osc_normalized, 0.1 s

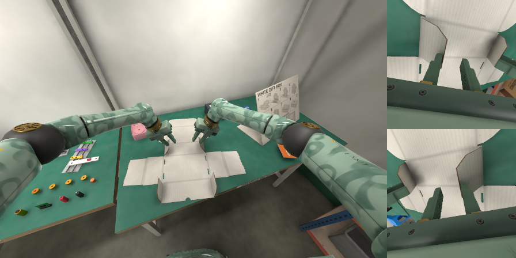R 583 -64 81, -1 42 -91, 2 -91 -42, 34. L 580 77 79, 1 -41 -91, 3 -91 41, 34. Base. Camera 150 -7 586, 71 -6 -70, -8 -100 0

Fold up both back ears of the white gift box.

[0.002, 0.024, -0.055, 0.012, -0.001, 0.001, 0.38, 0.001, -0.024, -0.059, -0.013, 0.000, 0.000, 0.38, 0.000, 0.000, 0.000]
